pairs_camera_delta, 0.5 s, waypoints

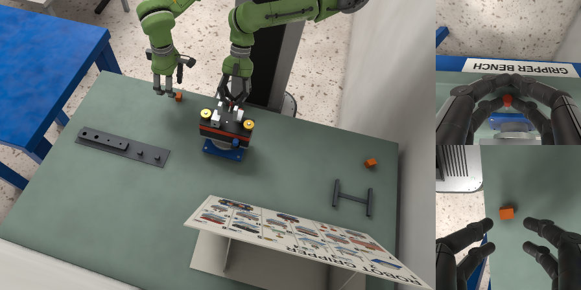R -146 -185 945, 1 48 88, -27 85 -46, 37, tips 19 -26 146, 18 27 146, -18 27 146, -18 -27 147. L 48 -145 986, -11 82 56, 97 22 -13, 0, tips 18 8 144, 18 -4 143, -18 -13 146, -18 11 146. Base. Camera 1603, -1 -48 -88

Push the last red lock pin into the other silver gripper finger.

R: position x=+0 y=+0 z=+0 grip=-1 thumb thumb_x=+0 thumb_y=+0 thumb_z=+0 index index_x=+0 index_y=+0 index_z=+0 middle middle_x=+0 middle_y=+0 middle_z=+0 ring ring_x=+0 ring_y=+0 ring_z=+0 | L: position x=-1 y=-3 z=-6 thumb thumb_x=+0 thumb_y=-2 thumb_z=-1 index index_x=+0 index_y=+3 index_z=-2 middle middle_x=+0 middle_y=+11 middle_z=-4 ring ring_x=+0 ring_y=-9 ring_z=-4 | base forward=+0 left=+0 turn_left=+0.0
